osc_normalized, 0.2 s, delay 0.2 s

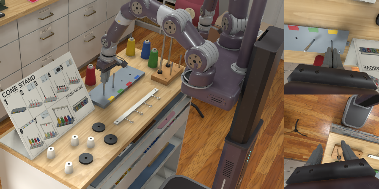R 265 -367 131, 0 0 -100, -42 91 0, 60. L 529 152 92, 9 0 -100, 9 100 1, 7. Base. Camera -371 1495 1188, 37 -72 -59, -85 -51 9

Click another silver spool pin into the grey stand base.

[-0.002, 0.000, 0.001, 0.000, 0.000, 0.000, -0.28, -0.001, -0.002, -0.015, 0.000, 0.000, 0.000, 0.99, 0.000, 0.000, 0.000]
